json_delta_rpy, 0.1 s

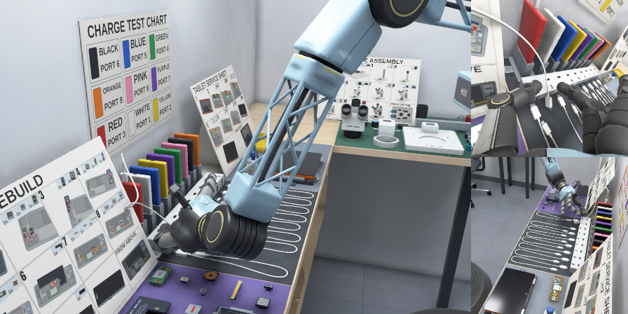R 837 173 75, 53 -76 -37, -66 -65 38, 28, tips 0 -27 176, 30 125 157, 0 25 178, -30 124 158. Base. Camera 640 1054 574, 7 -93 -36, -100 -8 1

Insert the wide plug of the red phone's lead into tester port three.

{"arm": {"position": {"x": 5.1, "y": -2.0, "z": 0.3}, "rotation": {"roll": -0.1, "pitch": 0.0, "yaw": 3.6}}}
